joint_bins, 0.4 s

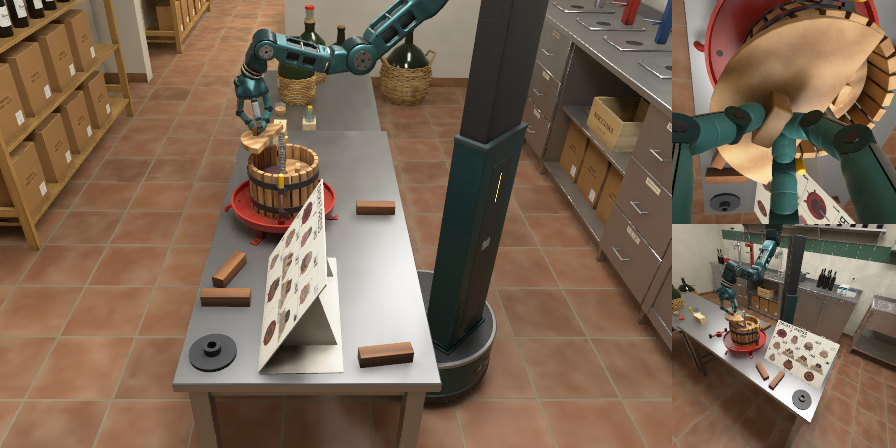R joints -58 43 64 -17 -82 -148, 379 456 304, -15 -7 -99, -90 -41 17, 8, tips 0 -24 152, 5 3 152, -6 3 151. Torso joints 829. Base. Camera -793 1388 982, 56 -61 -57, -72 -69 2

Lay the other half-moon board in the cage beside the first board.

121 119 136 149 145 80 16 128 128 128 128 128 128 128 128 128 128 128 128 128
